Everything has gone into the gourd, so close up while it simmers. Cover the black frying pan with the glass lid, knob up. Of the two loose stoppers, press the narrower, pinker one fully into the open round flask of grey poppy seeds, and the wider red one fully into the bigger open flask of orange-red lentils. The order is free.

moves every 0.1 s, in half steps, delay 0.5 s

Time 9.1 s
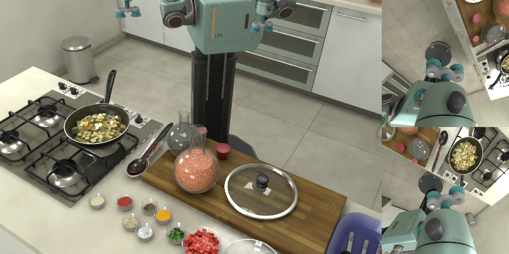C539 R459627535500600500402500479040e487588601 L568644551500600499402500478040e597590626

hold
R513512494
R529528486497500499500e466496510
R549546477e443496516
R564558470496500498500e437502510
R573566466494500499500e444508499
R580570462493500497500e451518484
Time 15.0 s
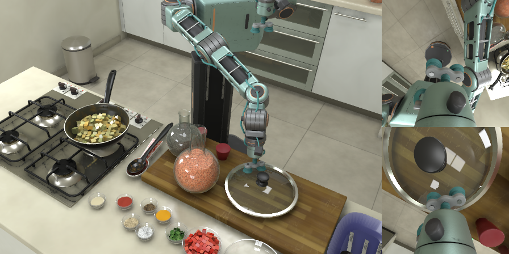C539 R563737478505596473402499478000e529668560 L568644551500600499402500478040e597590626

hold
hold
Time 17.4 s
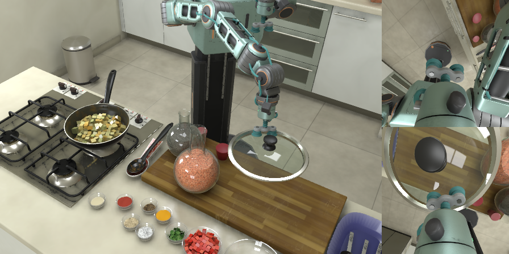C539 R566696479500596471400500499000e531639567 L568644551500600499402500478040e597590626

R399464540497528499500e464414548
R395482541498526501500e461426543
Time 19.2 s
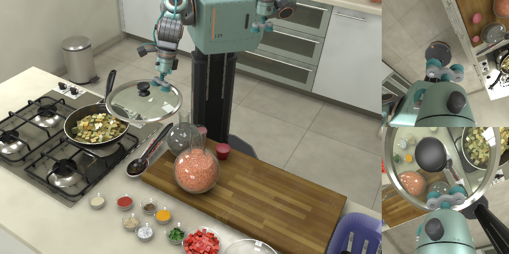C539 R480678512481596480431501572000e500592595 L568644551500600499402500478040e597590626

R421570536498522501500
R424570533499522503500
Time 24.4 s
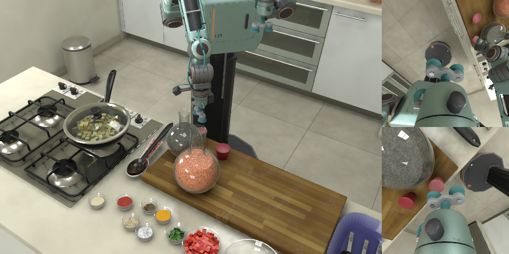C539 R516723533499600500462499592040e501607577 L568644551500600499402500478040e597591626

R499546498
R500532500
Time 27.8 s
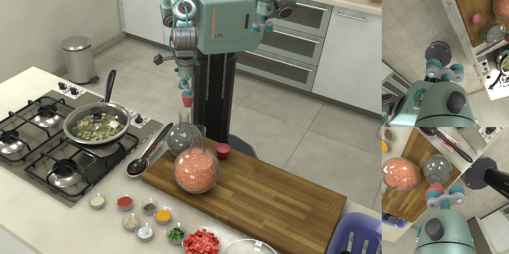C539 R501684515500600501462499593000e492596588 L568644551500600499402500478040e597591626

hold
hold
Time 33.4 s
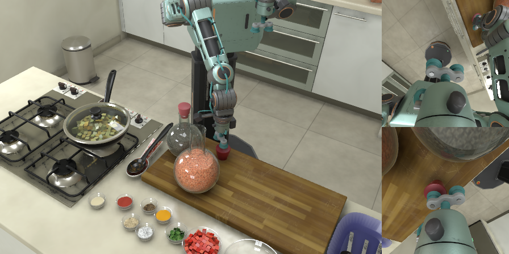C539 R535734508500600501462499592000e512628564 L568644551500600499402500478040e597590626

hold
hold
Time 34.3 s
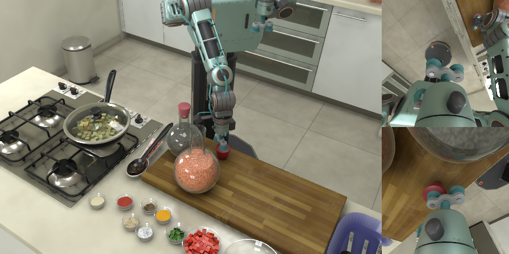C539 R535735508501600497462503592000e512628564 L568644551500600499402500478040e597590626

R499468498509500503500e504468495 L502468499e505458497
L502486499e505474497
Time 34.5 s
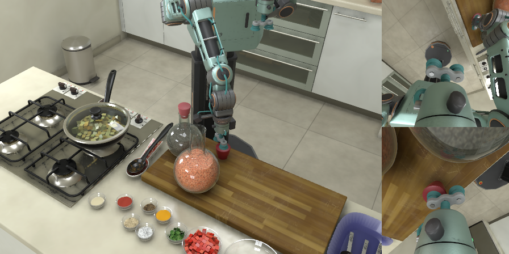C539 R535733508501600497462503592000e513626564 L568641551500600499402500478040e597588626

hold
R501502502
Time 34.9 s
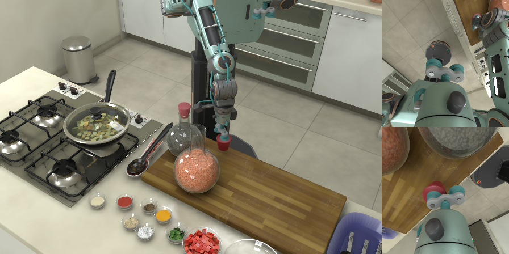C539 R535723508500600498462502592000e513617564 L567630551500600499402500479040e597579626

R496474491
R492448477
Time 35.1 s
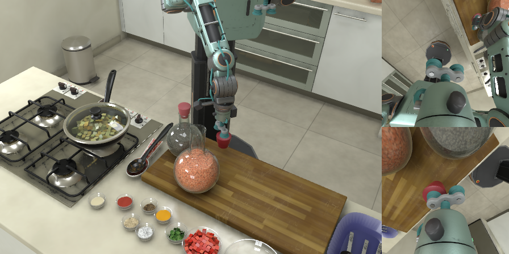C539 R535721508500600500462500593000e513614563 L568629551500600499402500478040e597575625

R486422464
R482408459
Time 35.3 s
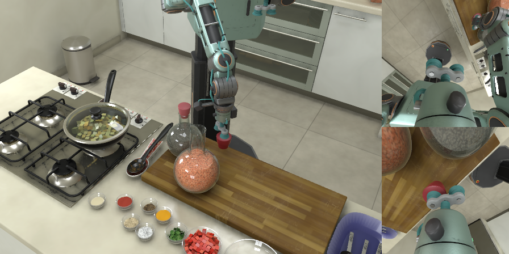C539 R535721508500600500462500593000e513615564 L568629551500600499402500478040e597576626

R482400454
R482400454
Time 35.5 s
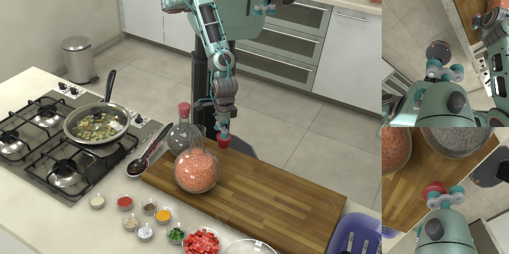C539 R535721508500600500462500592000e513614564 L568629551500600499402500478040e597576626

R481402453
R477404451
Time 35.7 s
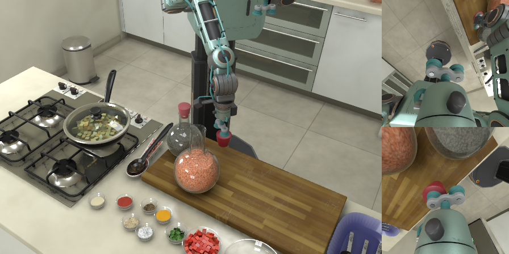C539 R534716506500600499462501592000e512613564 L568629551500600499402500478040e597576626

R474408450
R466412448
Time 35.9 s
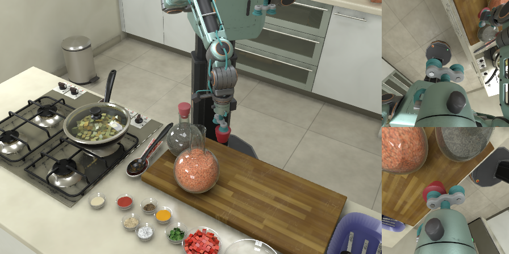C539 R533706501500600499462501593000e510610566 L568629551500600499402500478040e597576626

R451428444
R435450442
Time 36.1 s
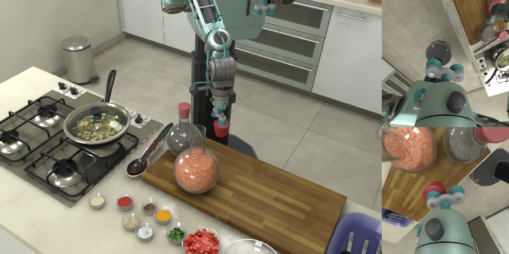C539 R530693495500600500462501593000e508607567 L568629551500600499402500478040e597576626

R433480453
R443504468505500504500
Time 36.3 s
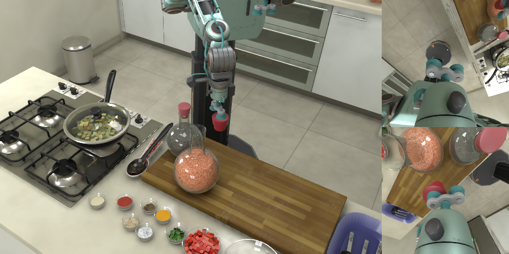C539 R528682490500600500462500593000e507608566 L568629551500600499402500478040e597576626

R464512485
R487508499
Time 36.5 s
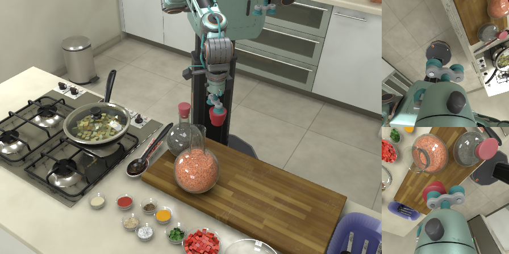C539 R525675485500600500462500593000e507609565 L568629551500600499402500478040e597576626

hold
hold
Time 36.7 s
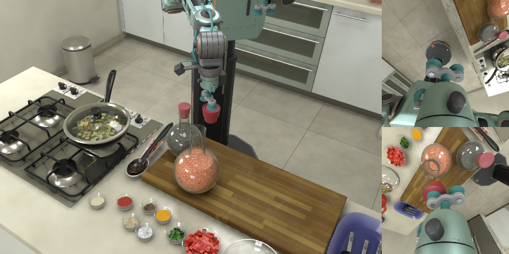C539 R519669479500600500462500593000e504615561 L568629551500600499402500478040e597576626

hold
hold
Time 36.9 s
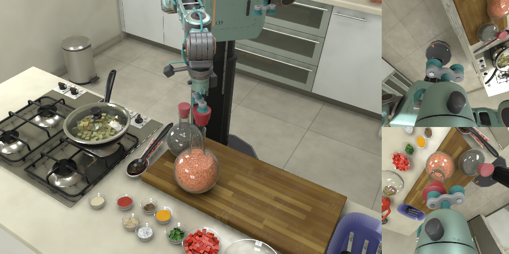C539 R513669475500600500462500593000e502620558 L568629551500600499402500478040e597576626

hold
hold
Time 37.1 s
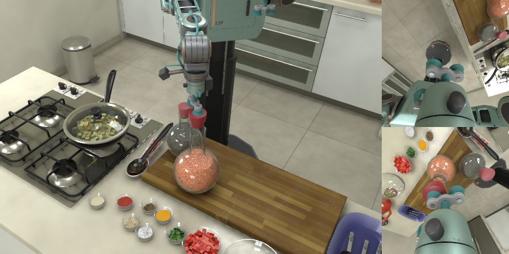C539 R511670474500600500462500593000e501622558 L568629551500600499402500478040e597576626

R500502507
R499502510
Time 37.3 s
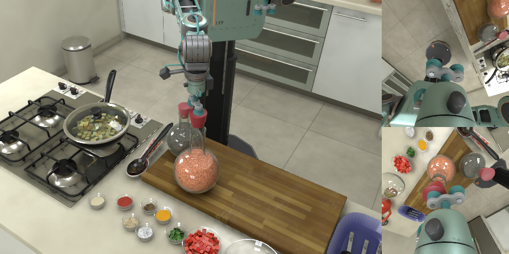C539 R511670475500600500462500593000e501622558 L568629551500600499402500478040e597576626

hold
hold
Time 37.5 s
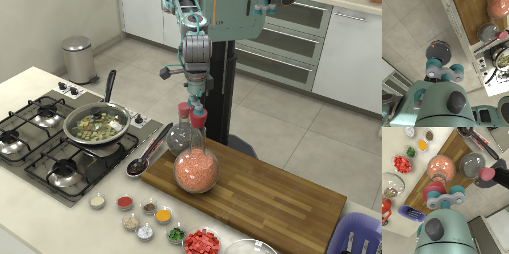C539 R511670474500600500462500593000e501622558 L568629551500600499402500478040e597576626

hold
R501514504
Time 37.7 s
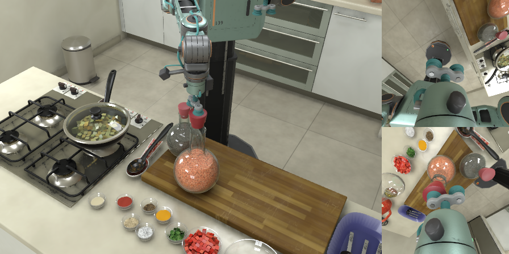C539 R511670474500600500462500593000e501622558 L568629551500600499402500478040e597576626

R501524504
R501526504
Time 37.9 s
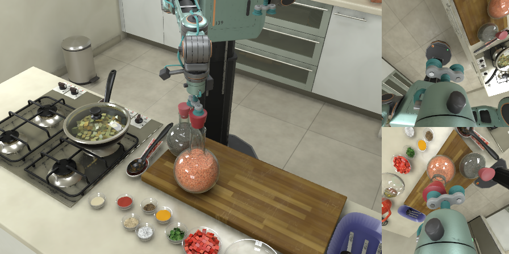C539 R511670475500600500462500593000e501621558 L568629551500600499402500478040e597576626

R501524504
R499522503
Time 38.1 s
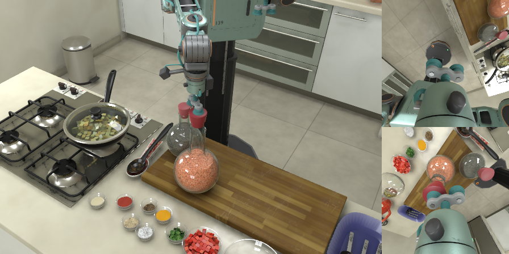C539 R511670475500600500462500593000e501620558 L568629551500600499402500478040e597576626

R499520503
R499520503
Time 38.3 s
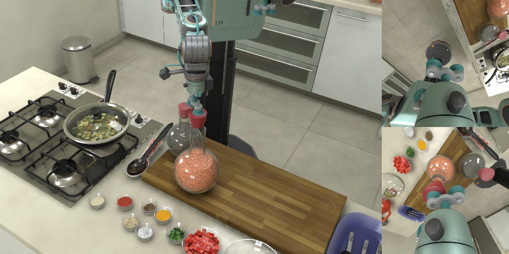C539 R511672475500600500462500593000e501621558 L568629551500600499402500478040e597576626

R501520504
R499520506
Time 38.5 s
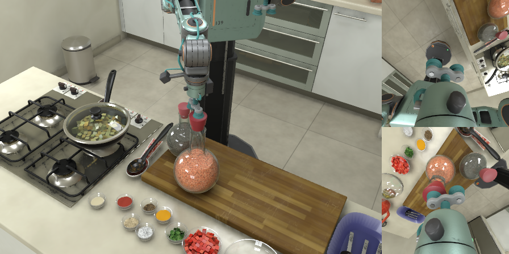C539 R511674475500600500462500593000e501621558 L568629551500600499402500478040e597576626

R499524506
hold
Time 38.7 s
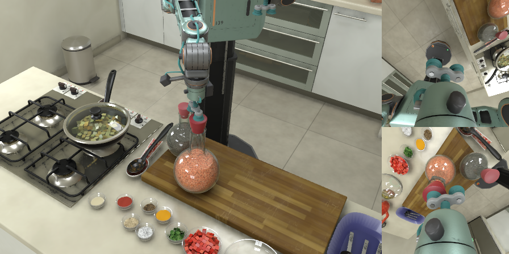C539 R511676475500600500462500593000e501621558 L568629551500600499402500478040e597576626

hold
R498522501
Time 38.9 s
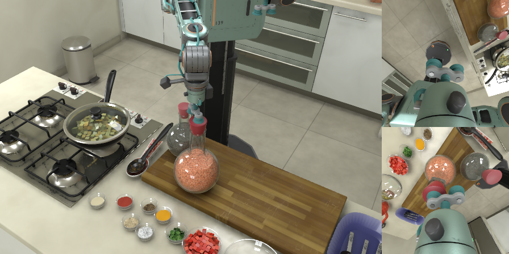C539 R511679475500600499462500593000e501621558 L568629551500600499402500478040e597576626

hold
R499518503
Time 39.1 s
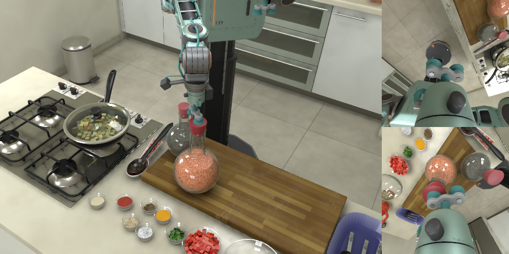C539 R511679475500600498462502593000e501621558 L568629552500600499402500478040e597576626

R499508503
R499498503
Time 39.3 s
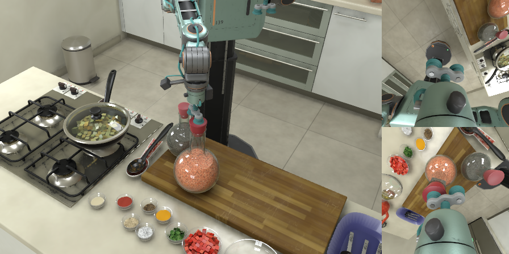C539 R511679475500600498462502593000e501621558 L568628552500600499402500478040e597576626

R499496503
hold
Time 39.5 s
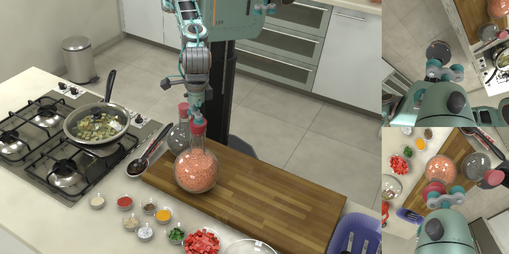C539 R511679475500600498462502593000e501621558 L568629552500600499402500478040e597576626

hold
R499496506500500500530
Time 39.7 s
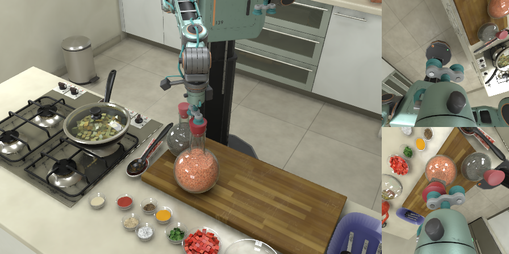C539 R511679475500600498462502593000e501621558 L568629552500600499402500478040e597576626

hold
hold
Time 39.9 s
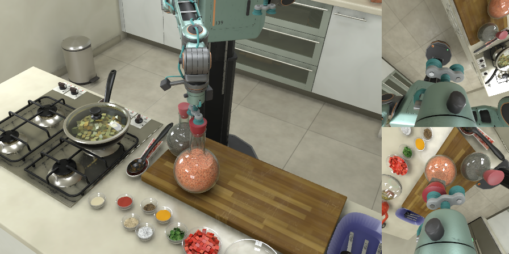C539 R511679475500600499462500593000e501622558 L568629551500600499402500478040e597576626

hold
hold
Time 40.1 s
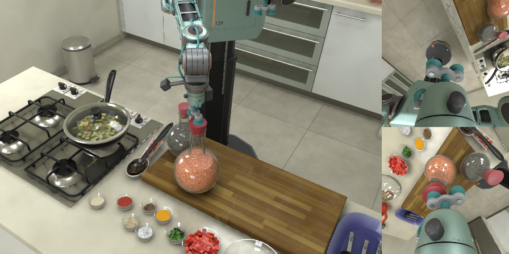C539 R511679475500600500462500593000e501622558 L568629551500600499402500478040e597576626

hold
R500498500
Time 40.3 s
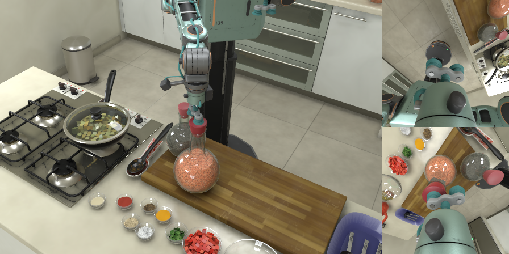C539 R511679475500600499462501593000e501621558 L568629551500600499402500478040e597576626

R501480502
R499458506
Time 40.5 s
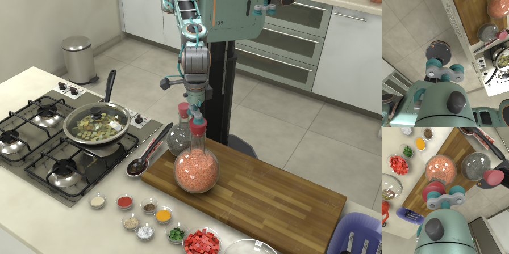C539 R511678475500600499462501593040e501620558 L568629551500600499402500478040e597576626

R498440518
R497432531
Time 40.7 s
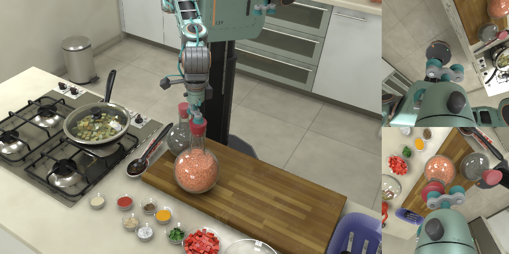C539 R511679476500600500462500593040e501621558 L568629551500600499402500478040e597576626

R494432549
R492438560
